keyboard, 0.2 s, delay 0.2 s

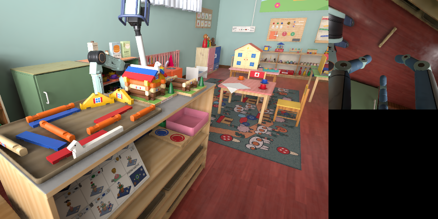R -499 790 1387, 1 100 2, -60 2 -80, 62, tips 0 -39 147, 34 19 147, -33 19 147. Base. Camera 1197, 0 40 92, 100 -1 0

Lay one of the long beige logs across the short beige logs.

> d7 f39 s8 k1 e4 j1
